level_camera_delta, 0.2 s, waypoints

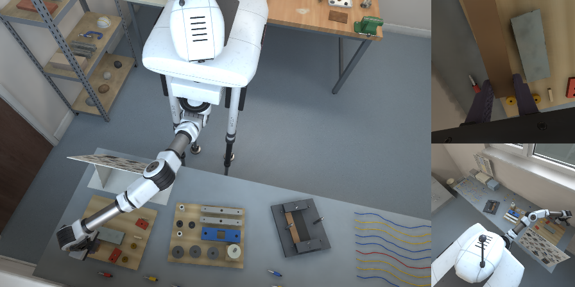R -466 1156 148, 0 100 0, 32 0 95, 29. Base. Camera 1284, 3 87 49, 100 -3 0

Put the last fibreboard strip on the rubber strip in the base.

R523472504499500501471 B500500500
